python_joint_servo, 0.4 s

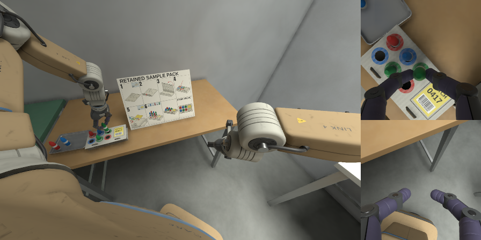R joints 96 -6 -100 99 -78 -29 -93, 422 10 126, 52 15 -84, 28 -96 1, 28, tips 0 -23 146, 0 22 146. L joints -42 133 -4 104 -45 4 -46, 303 600 93, -4 34 -94, 99 10 -1, 13, tips 0 13 146, 0 -16 146. Torso joints 498. Base. Camera 94 39 570, 63 31 -71, 44 -90 0
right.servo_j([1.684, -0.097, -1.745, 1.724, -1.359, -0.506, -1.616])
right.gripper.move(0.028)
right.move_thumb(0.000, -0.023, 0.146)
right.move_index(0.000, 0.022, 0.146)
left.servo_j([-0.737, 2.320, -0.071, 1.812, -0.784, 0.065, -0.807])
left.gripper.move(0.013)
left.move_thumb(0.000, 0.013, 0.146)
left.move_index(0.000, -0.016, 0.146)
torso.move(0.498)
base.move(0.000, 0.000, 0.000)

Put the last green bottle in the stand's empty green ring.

right.servo_j([1.684, -0.100, -1.745, 1.718, -1.359, -0.504, -1.618])
right.gripper.move(0.029)
left.servo_j([-0.835, 2.307, -0.039, 1.775, -0.745, 0.031, -0.799])
left.gripper.move(0.001)
left.move_thumb(0.000, 0.003, 0.142)
left.move_index(0.000, 0.000, 0.140)
